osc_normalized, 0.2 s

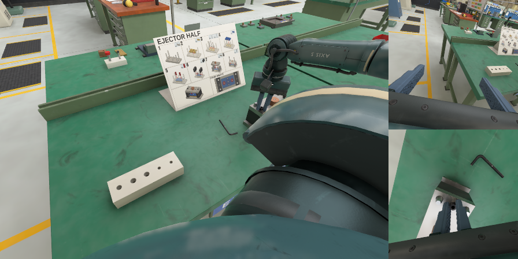R 266 -596 103, 0 0 -100, 90 44 0, 12. L 278 390 265, 79 -53 -32, -56 -83 0, 110. Base. Head -46 45. Camera 86 -58 498, 49 -50 -71, -72 -70 0

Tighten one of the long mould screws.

[-0.002, -0.002, -0.001, -0.001, 0.000, -0.663, 0.88, 0.000, 0.000, 0.000, 0.000, 0.000, 0.000, -1.00, 0.000, 0.000, 0.000, 0.000, 0.000]
